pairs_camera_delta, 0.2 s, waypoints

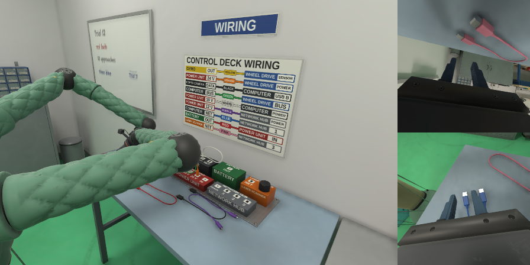R -454 137 1121, -77 57 29, 11 -34 94, 35. L -413 46 1337, -60 41 69, -66 24 -72, 36. Base. Camera 587, 4 -94 -34

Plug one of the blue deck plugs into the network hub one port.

R: position x=+0 y=+5 z=+2 | L: position x=+0 y=+0 z=+0 | base forward=+0 left=+0 turn_left=+0.0
